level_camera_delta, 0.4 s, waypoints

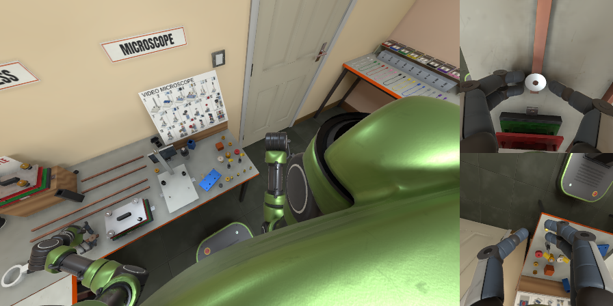R 218 692 392, 0 100 0, -63 0 -78, 26, tips 0 -22 145, 12 21 147, -12 21 146. L -680 873 39, 1 100 -1, -49 1 87, 34, tips 0 26 130, 12 -25 131, -12 -25 131. Base. Camera 879, 0 85 52, 100 0 0

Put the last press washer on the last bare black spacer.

Rt500500500i500501499m500500500 L500500500500500500488t500493500i500507500m500507500 B500500500
